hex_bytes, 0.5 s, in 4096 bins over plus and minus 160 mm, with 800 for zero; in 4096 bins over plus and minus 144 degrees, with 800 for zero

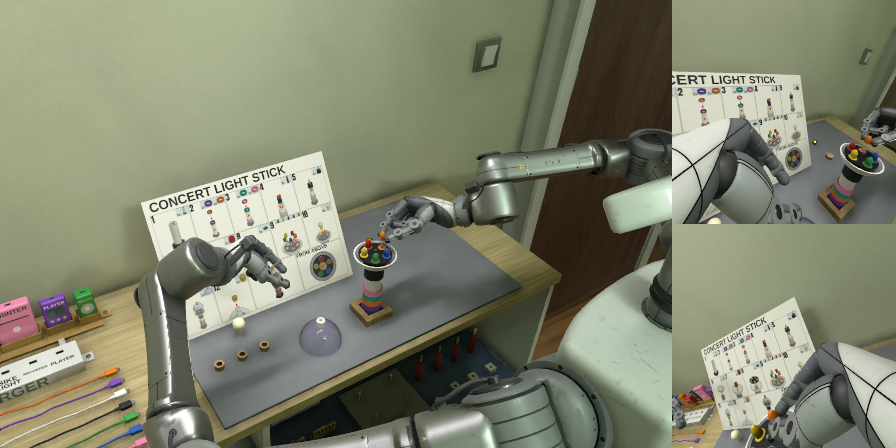R 127 779 1032, -77 40 -49, -52 5 85, 0, tips 17 40 134, 17 61 135, 7 48 68, -11 46 61. L -81 771 888, 69 71 16, 22 0 -98, 12, tips 15 -31 134, 16 -71 136, 7 -47 80, -11 -43 72. Base. Camera 986, 2 59 81, 100 -3 0

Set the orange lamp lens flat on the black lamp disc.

77980B8247FA7CD7F8FFF800800800800800800800800800800800800800800800800800800E2E800800800800800800800800800800800800800800800
